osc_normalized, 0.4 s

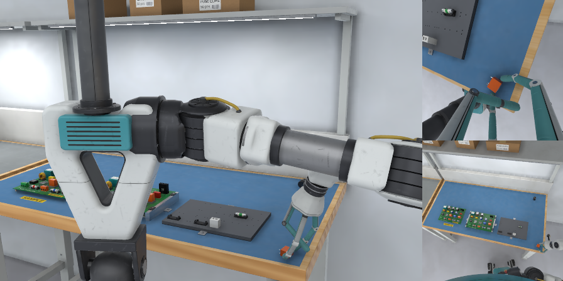R 274 -401 21, 21 30 -93, -53 -76 -37, 61, tips 0 53 154, 25 14 200, -25 14 199. Base. Camera -784 -297 599, 97 9 -25, 9 -100 -2

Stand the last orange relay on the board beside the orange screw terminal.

[0.000, 0.000, 0.000, 0.000, 0.000, 0.000, 0.39, 0.000, 0.000, 0.000, -0.030, -0.017, 0.007, 0.032, -0.012, 0.007, 0.000, 0.000, 0.000]
